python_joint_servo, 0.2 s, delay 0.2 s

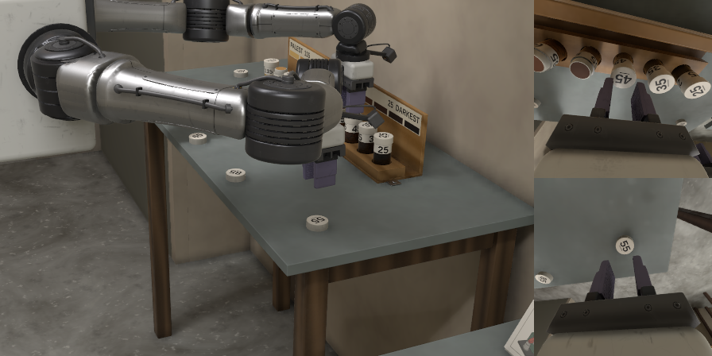R joints 94 59 -102 121 -94 81 -119, 447 -269 919, 4 0 -100, 1 -100 0, 31. L joints 82 5 -77 54 76 -95 48, 656 16 929, 0 0 -100, 1 -100 0, 31. Torso joints 428. Base. Camera -158 -1482 1518, 35 84 -41, 92 -38 1
right.servo_j([1.648, 1.026, -1.774, 2.109, -1.644, 1.411, -2.068])
right.gripper.move(0.031)
left.servo_j([1.432, 0.084, -1.349, 0.941, 1.328, -1.657, 0.844])
left.gripper.move(0.031)
torso.move(0.428)
base.move(0.000, 0.000, 0.000)

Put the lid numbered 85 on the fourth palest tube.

right.servo_j([1.543, 1.044, -1.817, 2.139, -1.823, 1.309, -2.018])
right.gripper.move(0.053)
left.servo_j([1.364, 0.202, -1.336, 1.343, 1.324, -1.711, 1.112])
left.gripper.move(0.053)
